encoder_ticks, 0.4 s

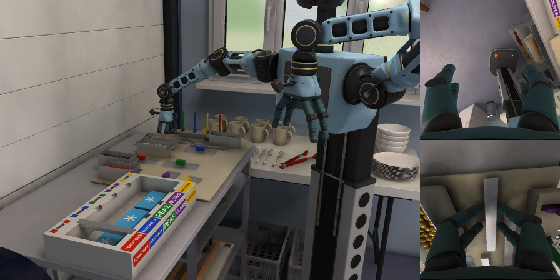R joints 70 92 -112 51 -61 59 -84, 241 -731 32, 0 0 -100, -82 -58 0, 26, tips 19 -21 131, 19 21 131, -19 21 131, -19 -21 131. L joints -11 131 33 126 -48 79 -42, 347 220 338, 0 0 -100, 0 -100 0, 112, tips 19 66 131, 19 -66 131, -19 -66 131, -19 66 131. Torso joints 784. Base. Camera 1026 901 619, -50 -80 -32, -85 53 1
2848,3092,773,2631,1359,2721,1089,26,19,-21,131,19,21,131,-19,21,131,-19,-21,131,1926,3536,2422,3487,1507,2952,1574,112,19,66,131,19,-66,131,-19,-66,131,-19,66,131,784,0,0,2048

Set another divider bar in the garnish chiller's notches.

2835,3076,759,2613,1388,2707,1075,26,19,-21,131,19,21,132,-19,21,131,-19,-21,131,1925,3537,2423,3486,1507,2952,1575,112,19,66,131,19,-66,131,-19,-66,131,-19,66,131,784,0,0,2048
